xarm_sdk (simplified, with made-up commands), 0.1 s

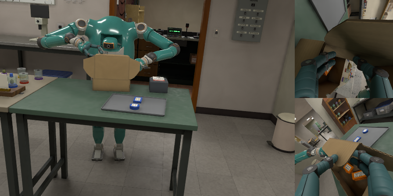R 523 -76 1044, 47 82 -33, 63 -58 -51, 29, tips 0 -23 145, 12 23 147, -12 23 147. L 559 96 946, 53 -77 -34, 20 -28 94, 42, tips 0 31 146, 12 -27 146, -12 -29 147. Base. Camera 2216 6 1334, -94 14 -32, 12 99 7
right.set_servo_cartesian([523.0, -76.4, 1044.1, -123.1, -52.2, -2.9])
right.set_gripper_position(193)
right.move_thumb(0.0, -22.8, 144.6)
right.move_index(11.5, 22.9, 146.8)
right.move_middle(-11.5, 22.9, 146.6)
left.set_servo_cartesian([559.2, 95.7, 945.6, 110.2, 0.3, 34.7])
left.set_gripper_position(282)
left.move_thumb(0.0, 31.0, 145.6)
left.move_index(11.5, -27.1, 146.4)
left.move_middle(-11.5, -28.7, 146.7)
base.move(0.0, 0.0, 0.0)

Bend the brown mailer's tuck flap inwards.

right.set_servo_cartesian([528.7, -75.6, 1057.8, -115.1, -37.6, -14.1])
right.set_gripper_position(170)
right.move_thumb(0.0, -21.1, 144.0)
right.move_index(11.5, 19.8, 145.8)
right.move_middle(-11.5, 23.1, 146.0)
left.set_servo_cartesian([558.7, 96.6, 939.7, 110.4, 0.6, 34.6])
left.set_gripper_position(234)
left.move_thumb(0.0, 24.9, 144.0)
left.move_index(11.5, -24.6, 145.9)
left.move_middle(-11.5, -24.2, 145.7)
base.move(0.1, 0.1, 0.0)
